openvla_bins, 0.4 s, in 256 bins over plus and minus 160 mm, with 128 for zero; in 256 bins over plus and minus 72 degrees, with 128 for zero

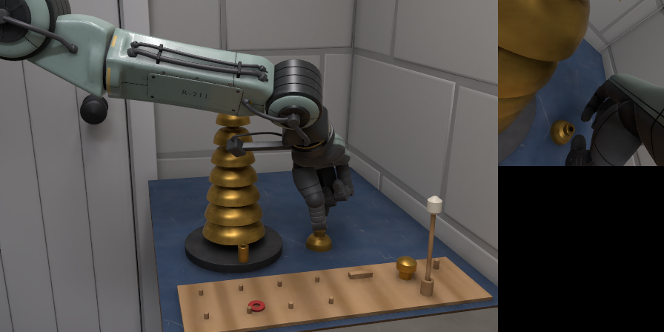R 122 90 851, 23 94 26, 25 -31 92, 14, tips 22 33 128, 23 79 130, 8 53 90, -13 48 80. Base. Camera 400, 0 -95 -32

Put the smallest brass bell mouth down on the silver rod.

128 145 134 128 128 128 30 128 128 128 128 128 128 128 128 128 128 128 128 128 128 128
